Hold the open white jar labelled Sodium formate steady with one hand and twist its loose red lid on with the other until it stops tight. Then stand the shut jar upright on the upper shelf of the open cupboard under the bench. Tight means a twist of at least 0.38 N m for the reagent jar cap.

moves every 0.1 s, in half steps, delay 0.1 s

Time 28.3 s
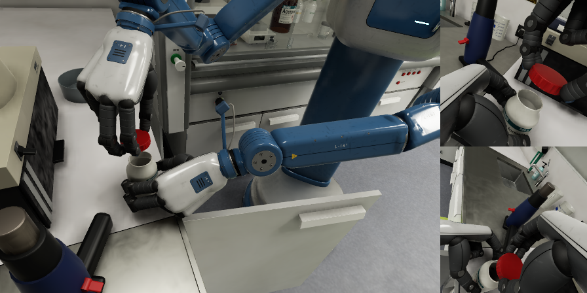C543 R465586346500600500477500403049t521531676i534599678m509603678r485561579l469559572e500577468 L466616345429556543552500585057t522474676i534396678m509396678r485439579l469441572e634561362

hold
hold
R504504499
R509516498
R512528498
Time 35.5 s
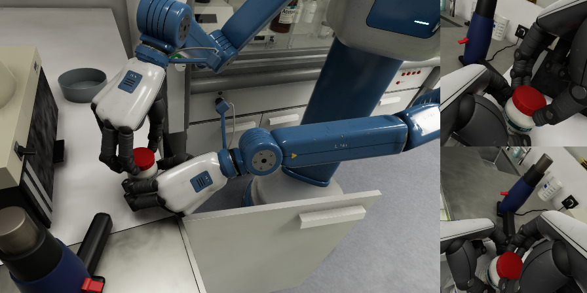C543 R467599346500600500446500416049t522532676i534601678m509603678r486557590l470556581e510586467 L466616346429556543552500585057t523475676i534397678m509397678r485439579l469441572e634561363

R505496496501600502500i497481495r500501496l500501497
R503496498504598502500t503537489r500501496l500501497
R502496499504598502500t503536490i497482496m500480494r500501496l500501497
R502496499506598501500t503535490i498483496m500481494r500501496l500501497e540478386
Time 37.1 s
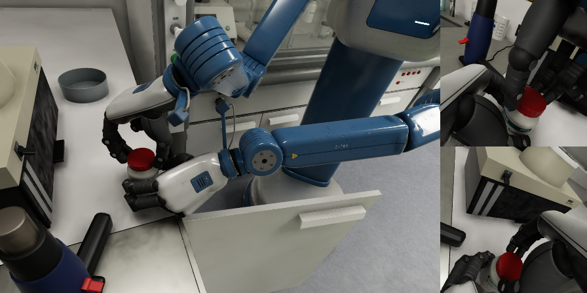C543 R466599345499600500403499526053t521529677i534602678m509604678r485561580l469559572e529588434 L466616346429556543552500585057t522475676i534397678m509397678r485439579l469441572e634561362

Rt500499500i500502500m500502500
Rt500497500i500503500m500503500
R503496500500498500500i500503500
R501496502500470500500t500495500i500505500m500505500r500499502l500499502
R502496503500432500500t500493500i499506500m500507500r501497509l499499505
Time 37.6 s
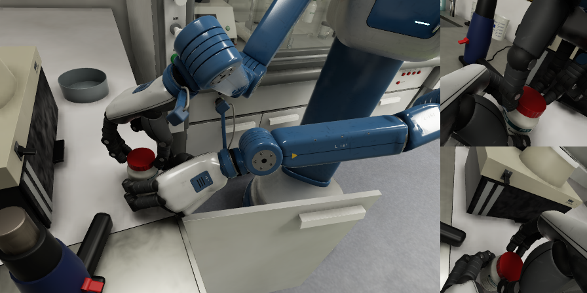C543 R467599345500600500403500525059t521527677i535606678m509608678r485561580l469559572e529588434 L466616346429556543552500585057t522475676i534397678m509397678r485439579l469441572e634561363

R502498506500408500500t500495500m500504500r501499507l500498505e454514596
R502496506499402498500r500499504l501497508
R502496503497402500500m500499500r499500503l502498506
R504496502496402498500t500502500i500499500m500499500r499499507l502499506
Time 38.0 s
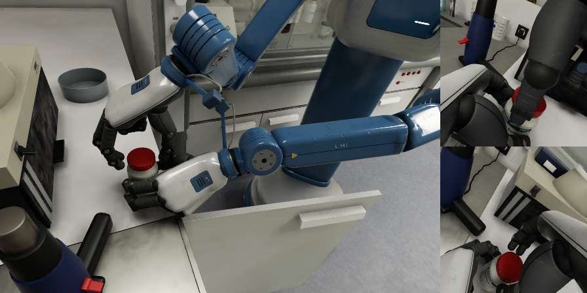C543 R467599346500600502405500470070t521521677i534612678m509613678r486559587l468557579e521590450 L466615346429556543552500585057t521475676i534397678m509397678r485439579l469441572e634561363

R504496502496402498500t500506500i500495500m500495500r500499506l501500503
R502494503496404498500t500509500i500492500m500492500
R501494504495434497500t500511500i500490500m500490500
R501494504495472497500t500509500i500495500m500494500
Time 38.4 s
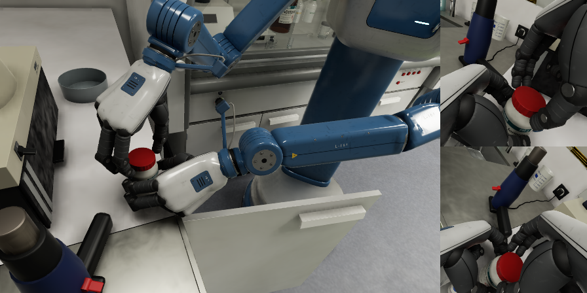C543 R467599345499600503440501420064t521524677i534609678m509610678r486557593l470556585e509586466 L466615346429556543552500585057t522475677i534397678m509397678r485439579l469441572e634561363

Rt500497500i500495500m500499500
R504496502496500498500t500509498i499495499m500494498r500500499l500500499
R503496500497500500500t501525494i499488497m500487496r500500496l501500496
Rt502539489i498482496m499481494
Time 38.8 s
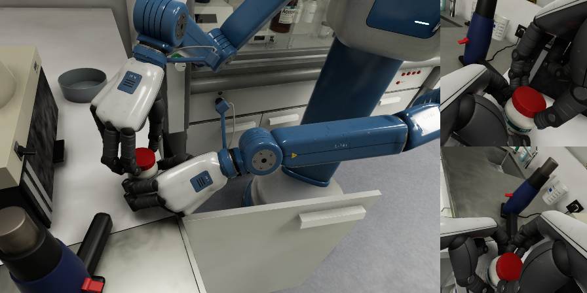C543 R467599346500600501458501409054t522528677i534602678m509604678r486557594l470556585e507585469 L466615346429556543552500585057t522475677i534397678m509397678r485439579l469441572e634561363

R503496500500502500500t502539489i498482496m499481494r500500496l501501496
R503496500500530500500t503539488i498481495m499480493r500500496l501501496
R503496500500568500500r500500496
R503496500500592500500r500501496l500501497
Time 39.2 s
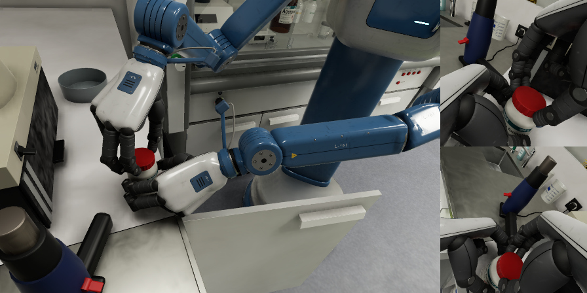C543 R467599346500600500456500410049t522531676i534600678m508602678r486557589l470556580e509586468 L466616346429556543552500585057t522475677i534397678m509397678r485439579l469441572e634561363

R504496499501598502500t503538489r500501496l500501497
R504496499502598503500t503537490i497482496m500481494r500501496l500501497
R503496498504598502500t503535490i497483496m500482494r499501496l500501497
R502496499504598502500t503533491i497485496m500483495e544484388
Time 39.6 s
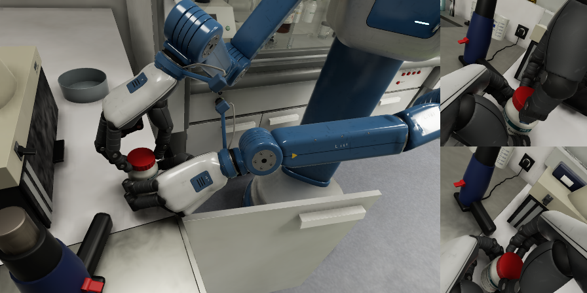C543 R467600346501600498408500462049t521531676i534600678m508602678r486558583l470558575e520591454 L466616346429556543552500585057t521475677i534397678m509397678r485439579l469441572e634561362

R503496500506596501500t503531492m500484495r499502498l500501498
R504496499506566501500t502530493i498486497m500485496
R506496498506530501500r500502499
Rr500502499
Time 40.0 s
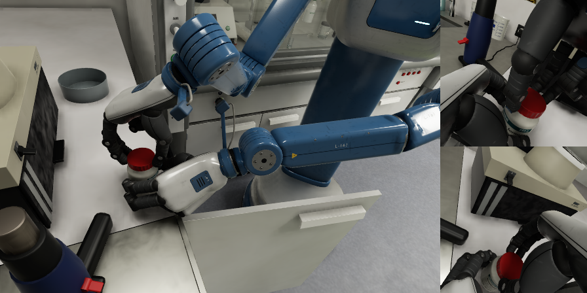C543 R466600345501600498403501523049t521531676i534600678m509602678r486559580l469559572e529589436 L466615346429556543552500585057t521475677i534397678m509397678r485439579l469441572e634561362

R502496503
R502496503t504525494i498488497m500487496
R504496502500500500500t502511498i499495499m500494498r500499500
Rt499500500i500501500m500500501
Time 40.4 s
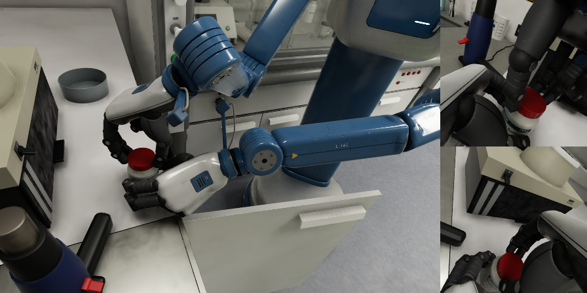C543 R466600345500600500403500525049t520531676i534600678m509603678r486561579l469559572e529588434 L466615346429556543552500585057t521475677i534397678m509397678r485439579l469441572e634561362

Rt500499500m500501500
hold
Rt500499500i500501500
Rt500498500i500502500m500502500
Rt500497500i500504500m500503500
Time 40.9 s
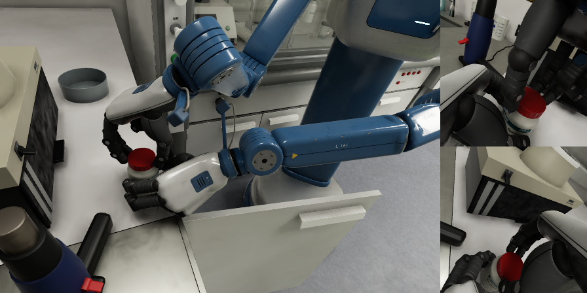C543 R467600345500600500403500525055t520528677i534603678m509606678r486560580l469559572e529588434 L466615346429556543552500585057t521475677i534397678m509397678r485439579l469441572e634561363

R503496500500498500500t500498500i500502500
R501496502500470500500t501496500i500504500m500504500r500499502l501498503
R502498503500432500500t501494500i500506500m500506500r500499505l500498505e464512570 Lt504459489
R502498506500408500500t501495500m500504500r500499505l501496506
R502496506497402500500r500498509l501498507
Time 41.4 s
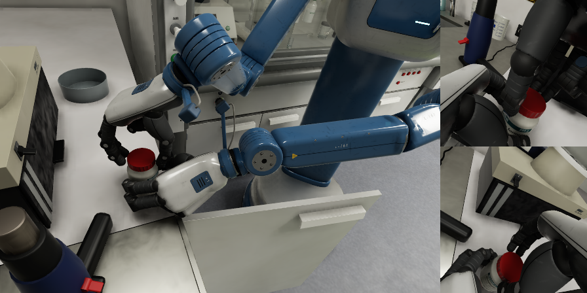C543 R467600345500600501400500504065t520523677i534608678m509611678r486559582l469557575e526589441 L466615346429556543552500585057t521475677i534397678m509397678r485439579l469441572e634561363

R502494503497400500500r500499507l501500505
R502496503496400498500t501503500i500499500m500498499r500499507l501500506
R504496502496402498500t501506500i500495500m500495499
R502496503495406497500t500509500i499492500m500492500
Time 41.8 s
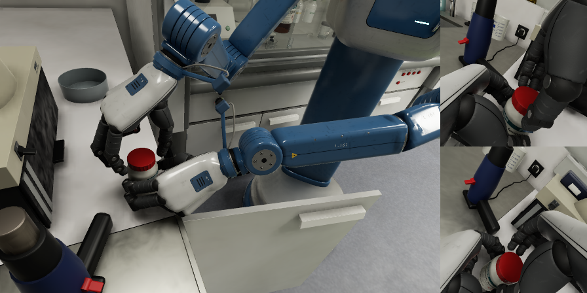C543 R467600346499600502417501445070t521521677i534611678m509613678r486557591l470556582e515589460 L466615346429556543552500585057t522475676i534397678m509397678r485439579l469441572e634561363

R502492503495434497500t500511500i499490500m500490500
Rt500504500i500495500m500495500
R504496502496494498500t500498500i501500500m500499500 L505496503
Rt500511498i499495499m500495499r500500499l500501498
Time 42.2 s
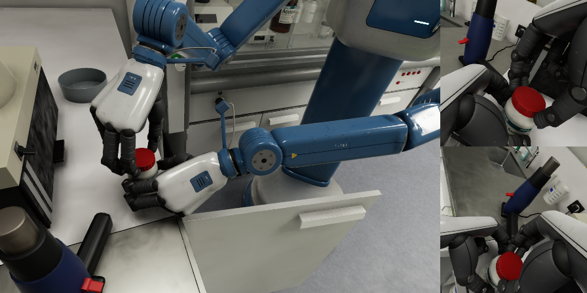C543 R467600346499600502458501409053t522529677i533603678m509604678r486557594l470555585e507584469 L466615346429556543552500585057t522475677i534397678m509397678r485439579l469441572e634561363

R504496502497500500500t501527494i498487497m500488496r500500496l500500497
Rt503539488i498480495m499481493l501500496
R501496502500502500500r500500496l501501496
R503496500500522500500t503538489i498479495m500480494r500500496l501501496
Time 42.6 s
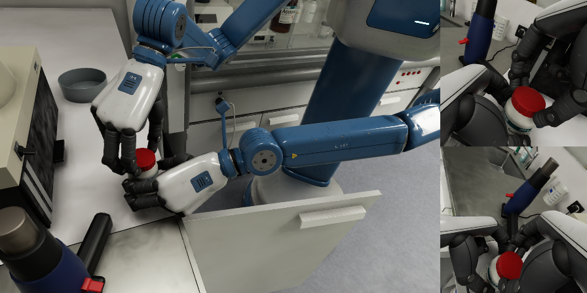C543 R467600346500600500459500409049t522532676i534602678m509603678r486557590l470555582e507585470 L466615346429556543552500585057t522475676i534397678m509397678r485439579l469441572e634561363

R502494499500546500500r500500496l501501496
R503494500500562500500r500501496l500501497
R502496499501566502500t506536490i497482496m499481494r500501496l500501497
R502496499501568502500t509533491i497484496m499482494r499501496l500501497
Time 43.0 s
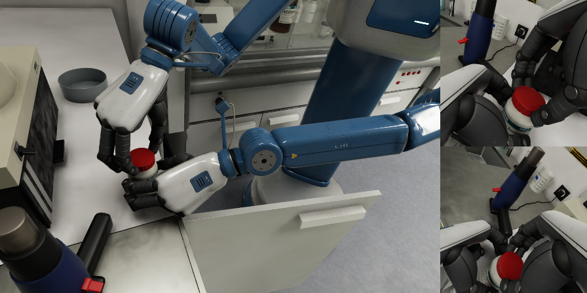C543 R467600346501600499436500423049t517532676i535600678m510603678r486557585l470557577e512588466 L466616346429556544553500585057t522474676i534396678m509396678r485439579l469441572e634561362

R500494500501568502500t511531492i497486497m498483495r499501497l500501497
R500494500502568503500t513528493i497488497m498484495r499501497
R500494500504568502500t515527494i497489498m498485496r500502498l500501498
R503494500504556502500t516527494m499486496l500501499
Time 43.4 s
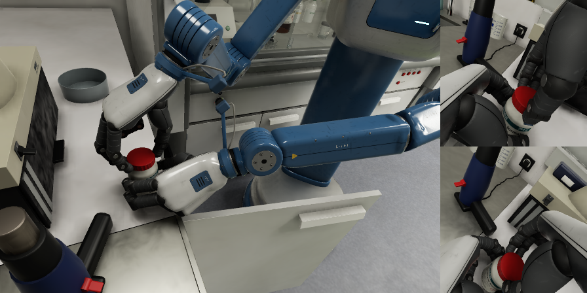C543 R467600345501600498409500459049t513531676i535599678m509603678r486558581l469558573e520591455 L466615346430556545554500584056t520473676i534395678m509395678r485439579l469441572e634560361

R504496502500488500500t518527494i497490498r500502499 L506496501500500500500t507463491i497522494m499522493
Rt520527494r499502499
hold
R498498501 L501496502t508463491m499523493
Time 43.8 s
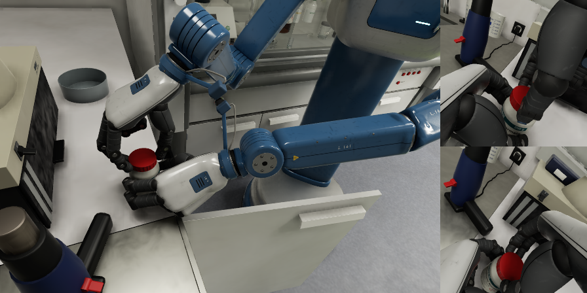C543 R467600345501600499407500462049t519530676i535599678m509601678r486560580l469559572e521591454 L466615347432556547556499583056t519472676i535395678m509394679r485439579l469441572e633557359

hold
R504496499500500500500t513531493i496487497 L504496499
L503496500
R502498503 Lt509463491i496523494
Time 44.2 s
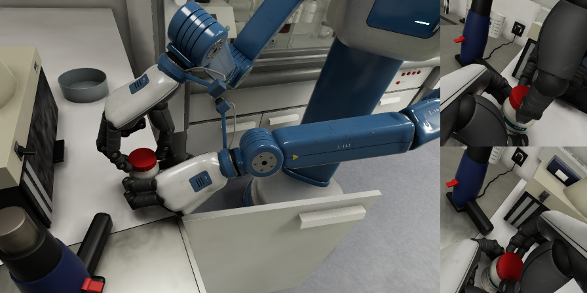C543 R467600345501600498408501461049t519530676i535600678m509601678r485561579l469559572e521591454 L466615347432556546556499583056t519472676i535395678m509394679r485439579l469441572e633557360

hold
R503496500500500500500
hold
hold
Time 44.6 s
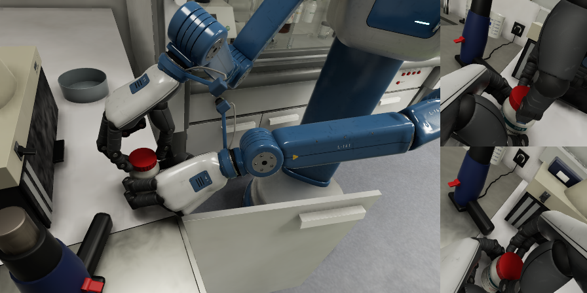C543 R467600345501600498409500459049t519530676i534600678m509602678r485561579l469559572e521591455 L466615347432556546556500583056t519472676i534395678m509395679r485439579l469441572e634557360

hold
Rt512527494i497488497m500488497
Rt506512498i499494499m500495499
Rt500499500i500500501m499500500r501500500l499500500 Lt510463491
Ri500501500m500501500
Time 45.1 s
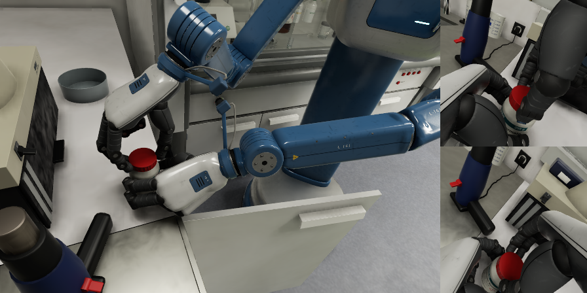C543 R467600345501600498409501459050t519530676i534600678m509602678r485561579l469559572e521591455 L466615347431556546556500583056t520472676i534396678m508395679r485439579l469441572e634557360

hold
Rt502500500i499501499m500500499r499500500l501500500 Lt505460490i498520495m500518494
Rt502499500i499502500m500501500
Rt502495500i499506500m500505500r499499502l501500502
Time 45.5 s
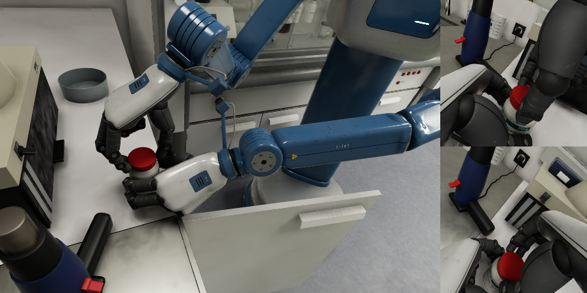C543 R467600345501600498408501460055t519528677i534603678m508604678r486561579l468559572e521591454 L466615347431556545555500584055t525475677i533398677m508398678r485439579l469441572e634559361

Rt502491500i500510500m500509500r500496504l501498505 Lt502459489
Rt501491500i500511500m500510500r500498508l502497507
Ri500507500r500499506l501499504
Ri500502500m500502500r500500504l502497504
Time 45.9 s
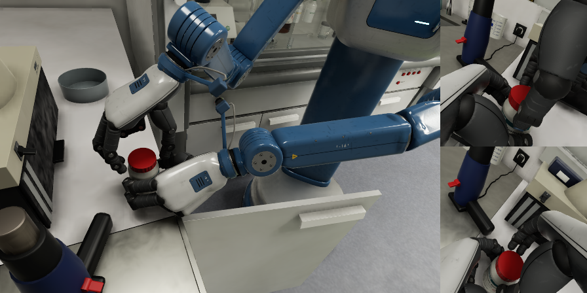C543 R467600345501600498408501460072t521520677i534613678m509613678r486557584l469557577e521591454 L466615346430556545554500584055t526474677i534398677m508398678r485439579l469441572e634559361

Rr500500503l501498504 Lt500459489
Rr500500503
Rr500500503l500500502 Lt500463491i498517496m500516495
Rr500500503l500501502 Lt500483497i499508498m500507498
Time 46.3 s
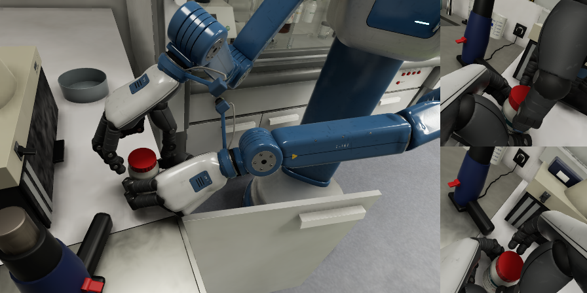C543 R467600345501600498408501460076t521518676i534615678m509615678r486557590l470555583e521591454 L466615346430556545554500584055t525474677i534398677m508398678r485439579l469441572e634559361

Rr500500503 Lt501500500i500499500m500501500
Lt501500500m500499500
Lt501500500
Lt501500500i500499500m500499500
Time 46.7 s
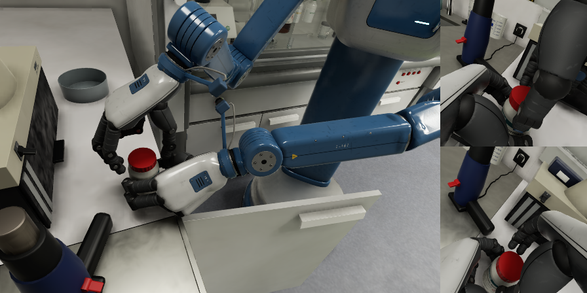C543 R467600345501600498408501460076t521518676i534615678m509615678r486557593l469555584e521591454 L466615346430556545554500584060t525477677i534396678m508396678r485439579l469441572e634559361

Lt501501500i500498500m500499500
Lt500504500i500494500m500493500r500501502l500501502
Lt498506499i500491500m500489499r500500505l500500504
Lt497508500i500489501m500488500r500503508l501501505
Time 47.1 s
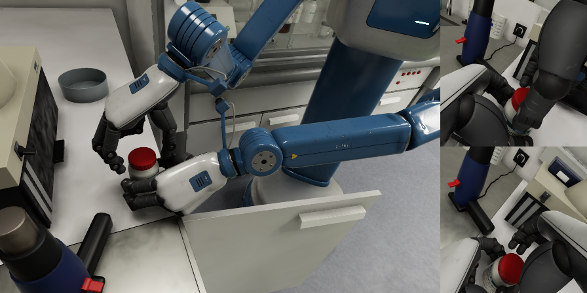C543 R467600345501600498408501460076t521518676i534615678m509615678r486557593l469555584e521591454 L466615346430556545554500584064t526479677i534393678m508394678r485439580l468441573e634559361

Lt497507500i500491500m500491500r500501504l502503508
Lt498504500r501504506
Lt498501500r500502506l500501503
Ll500500503
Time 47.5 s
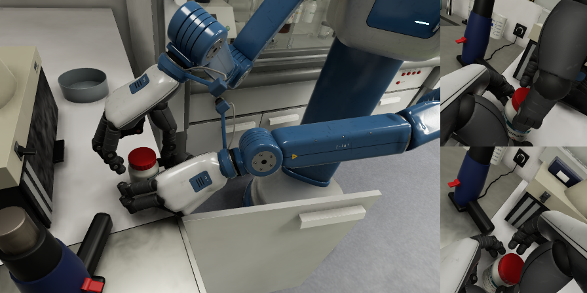C543 R467600345501600498408501460076t521518676i534615678m509615678r486557593l469555584e521591454 L466615346430556545554500584085t522487677i534381678m509381678r486442588l470444581e634559361

Lr500500503
hold
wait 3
L507494502
Ri500501500m500501500 L513494500i500499500
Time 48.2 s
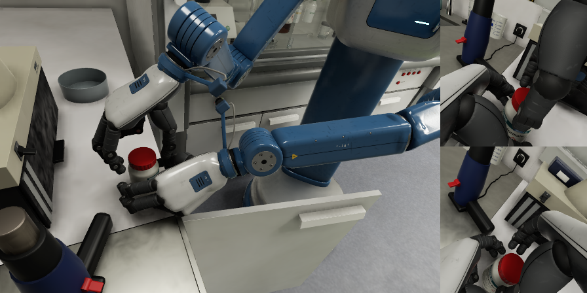C543 R467600345501600498408501460076t521518676i534615678m509615678r486557593l469555584e521591454 L466615346430556545554500584085t521487677i534381678m509380678r486443593l469444584e634559361

Rt500496500i500504500m500504500 L525490493t500502500i500497500m500497500
Rt500493500i500507500m500507500 L539488484e527496473
R501498502498504501500 L551484474e539484456
R500500503497510500500 L557480469e546478448
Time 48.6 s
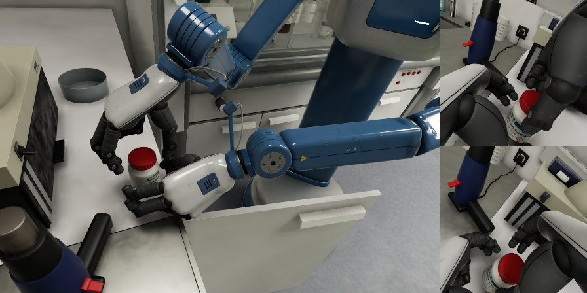C543 R467600345501600498408501460084t521514677i534619678m509619678r486557593l469555584e521591454 L470614344430556544554500584089t521488677i534378678m509378678r486443593l469444584e638560358

R500502503493514498500 L557472469e547476450
R501506504488514497500 L548466474e539472456
R502510506482516497500 L535458477e524464460
R500514510478520495500 L523454481e515460465
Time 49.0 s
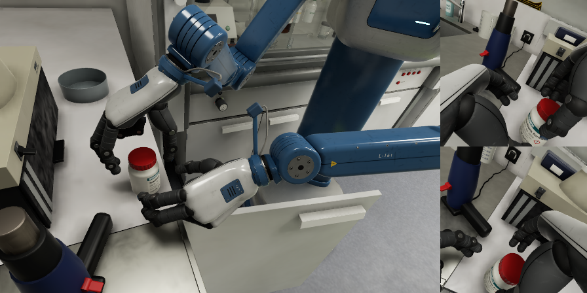C543 R467601345503600492405500469090t521511676i534622678m509622678r486557593l469556584e524593454 L481609336430556544553500585090t521489677i534378678m509378678r486443593l469444584e650559349

R501516507472524494500 L517450483e509458467
R502520506471524495500 L517448483e508456468
R505518506472524497500 L518448481e507456471
R505518506470526498500 L518448481e507456474
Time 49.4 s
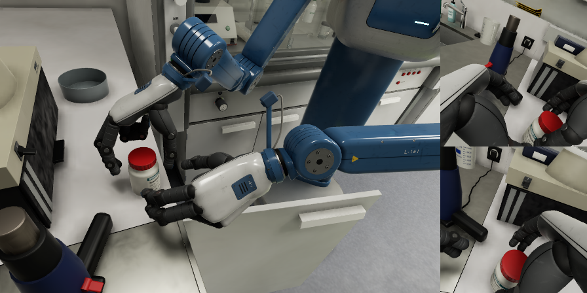C543 R467605345504596472401500485090t521511676i534622678m509622678r486557593l469556584e532599458 L484599331430556544553500585090t521489677i534378678m509378678r486443593l469444584e654553343

R506520508470526498500 L518450481e507458474
R505520509470526501500 L517448483e506458475
R505520506471526503500e548524525 L516448485e507458477
R505520506471526503500e533516535 L516448482e505458478
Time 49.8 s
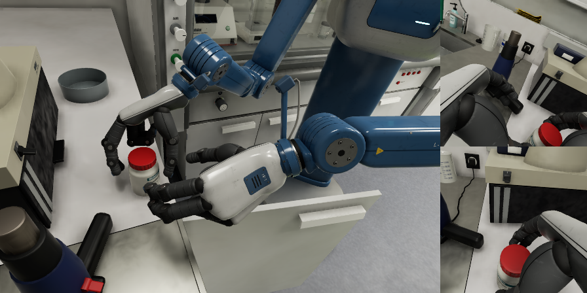C543 R467609346499588452400500504090t521511676i534622678m509622678r486557593l469556584e544606463 L487589327430556544554500584090t521489677i534378678m509378678r486443593l469444584e658547338

R507520505473522504500e517512540 L515454483e505462481
R507516505477520506500e506508539 L513458484e503466485
R505512503483516504500e504504525 L512468490e501472489
R504506502488510502500e509504508 L509478495e498480491
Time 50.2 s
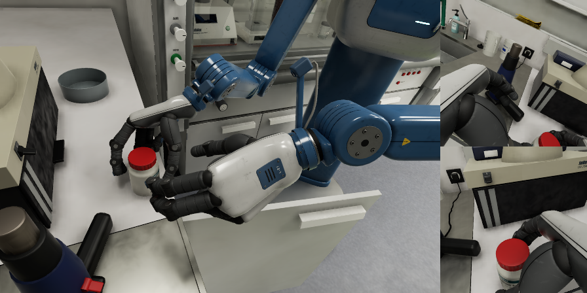C543 R467612346488578439402500519090t521511676i534622678m509622678r486557593l469556584e549609472 L489580323430556545554500584090t521489677i534378678m509378678r486443593l469444584e660540333

R504502502494504502500 L506488498e495488497
Le493494501
L502496503
hold
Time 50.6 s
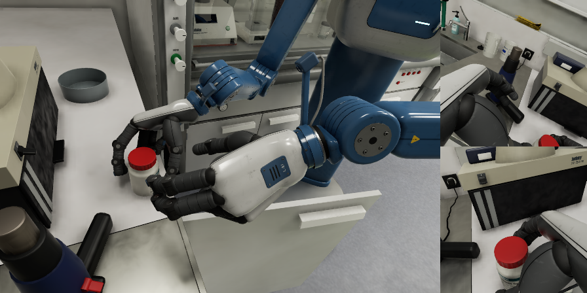C543 R467613346485575436403499522090t521511676i534622678m509622678r486557593l469556584e551609474 L490579322430556545554500584090t521489677i534378678m509378678r486443593l469444584e661538332

hold
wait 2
L503498500
hold
hold
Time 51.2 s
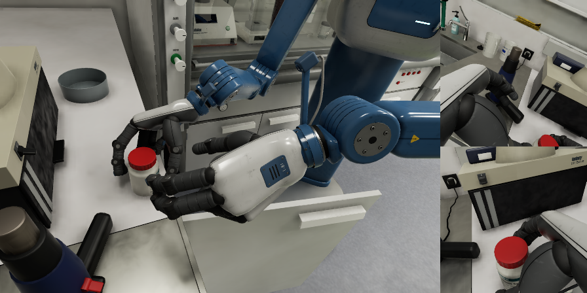C543 R467613346485575436403500522090t521511676i534622678m509622678r486557593l469556584e551609474 L490578322430556545554500584090t521489677i534378678m509378678r486443593l469444584e661538332

hold
R502496503t500504500i500498500m500498500
R505496506499500498500t500507500i500495500m500494500
R506496508t500510500i500492500m500491500
R505498506t500511500i500490500m500490500
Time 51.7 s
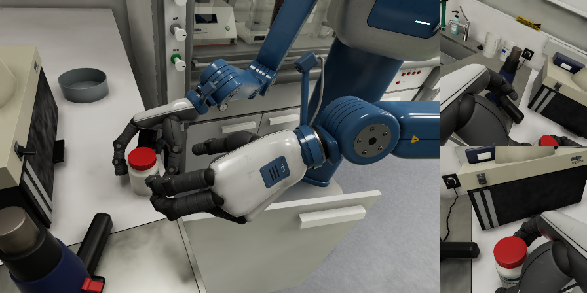C543 R467613346485575436403500522084t521514676i534620678m509620678r486557593l469556584e551609474 L490579322430556545554500584090t521489677i534378678m509378678r486443593l469444584e661538332

R504498505t500511500i500489500m500489500
Rt500510500i500489500m500489500
Rt500509500i500494500m501500500
R503496500t500498500i500499500m500499500
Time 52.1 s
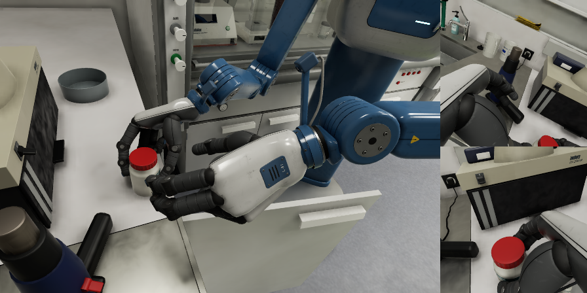C543 R467613347486575436403500522059t521526677i534606678m509607678r486557593l469556584e552609475 L490579322430556545554500584090t521489677i534378678m509378678r486443593l469444584e661538332

Rt501512498i499493499m500492498r500500498l501500498
Rt502527494i498485497m499484496r500500496l501501496
Rt503539489i498480495m499480493r500500496
Rm500481494r500500496l501501496
Rt503540489i498480496m500479494r500500496l501501497
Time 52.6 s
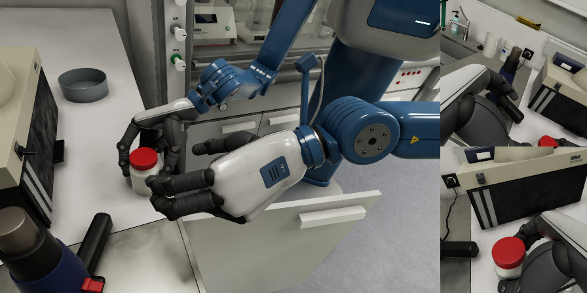C543 R467613347486575436402500522055t521528676i534604678m508606677r486557589l470556581e552609475 L490579322430556545554500584090t521489677i534378678m509378678r486443593l469444584e661538332

R502494503r500501496l501501497
R502488503r500501496l500501497
R504480502
R512468503500504500500t504540489r500501496l500501497
